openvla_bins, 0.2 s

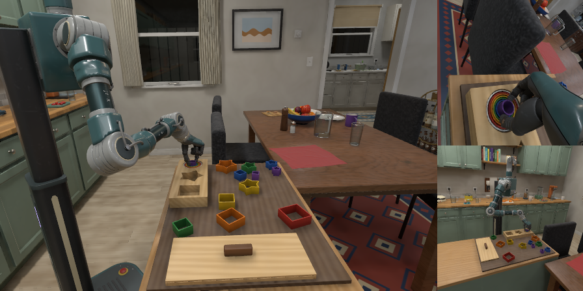R -113 66 1083, 2 94 34, 63 -28 73, 17, tips 14 25 124, 15 68 125, 7 45 62, -10 43 56, -22 42 51. Base. Camera 492, -2 -94 -34

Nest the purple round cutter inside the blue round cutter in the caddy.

129 122 126 128 128 128 43 128 127 128 128 129 128 128 128 128 128 128 128 128 128 128 128 128 128
